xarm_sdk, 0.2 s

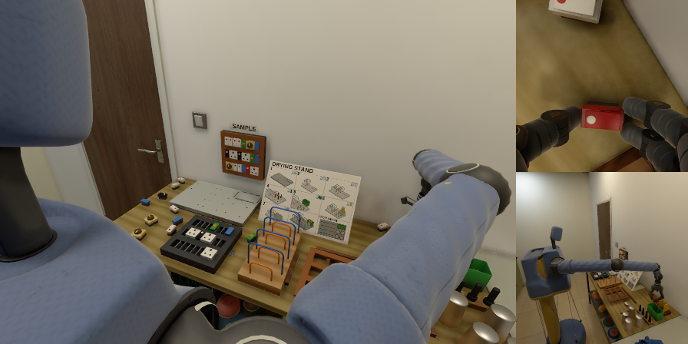R 991 -565 36, 0 1 -100, 79 -61 -1, 41, tips 0 -33 177, 15 31 178, -15 31 179. Base. Camera -19 -268 738, 82 34 -45, 39 -92 2
arm.set_servo_cartesian([990.9, -565.1, 35.7, -179.7, -0.1, 52.3])
arm.set_gripper_position(230)
arm.move_thumb(0.0, -32.6, 177.4)
arm.move_index(15.2, 31.1, 178.2)
arm.move_middle(-15.2, 31.3, 178.8)
base.move(0.0, 0.0, 0.0)

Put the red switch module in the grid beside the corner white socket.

arm.set_servo_cartesian([990.6, -565.4, 35.7, -179.7, -0.1, 52.3])
arm.set_gripper_position(146)
arm.move_thumb(0.0, -23.6, 174.4)
arm.move_index(15.2, 26.7, 178.1)
arm.move_middle(-15.2, 24.3, 176.8)
